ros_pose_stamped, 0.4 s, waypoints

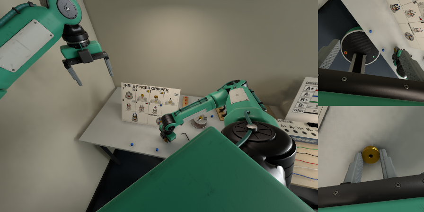R 363 -276 18, 1 0 -100, -100 -3 -1, 31. L 579 -50 469, 0 0 -100, 0 -100 0, 110. Base. Camera 121 -47 706, 56 -39 -73, -57 -82 0
right_pose: {position: {x: 0.3625, y: -0.2764, z: 0.0181}, orientation: {x: -0.718, y: 0.696, z: -0.002, w: 0.002}}
right_gripper: {position: 0.0309}
left_pose: {position: {x: 0.5787, y: -0.0504, z: 0.4693}, orientation: {x: -1.000, y: 0.000, z: 0.001, w: 0.002}}
left_gripper: {position: 0.1100}
base: {forward: 0.0000, left: 0.0000, turn_left: 0.000}

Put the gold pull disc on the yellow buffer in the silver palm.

right_pose: {position: {x: 0.3504, y: -0.4040, z: 0.0828}, orientation: {x: -0.795, y: 0.604, z: -0.050, w: -0.017}}
right_gripper: {position: 0.0003}
left_pose: {position: {x: 0.5784, y: -0.0506, z: 0.4694}, orientation: {x: -1.000, y: 0.000, z: 0.001, w: 0.001}}
